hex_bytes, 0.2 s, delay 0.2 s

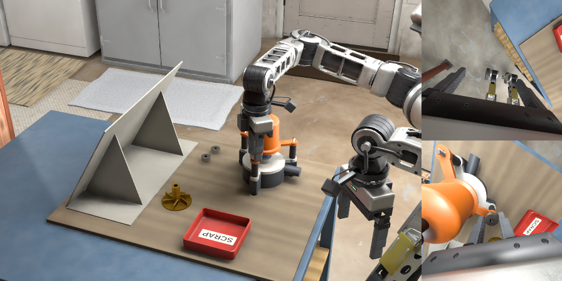R 102 821 1274, 0 100 0, 28 0 -96, 30. L 267 730 856, 0 100 0, -31 0 95, 110. Base. Camera 963, -1 52 85, 100 1 0

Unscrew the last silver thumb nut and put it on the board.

8008008008007FF951AC5800800800800800800000800800800
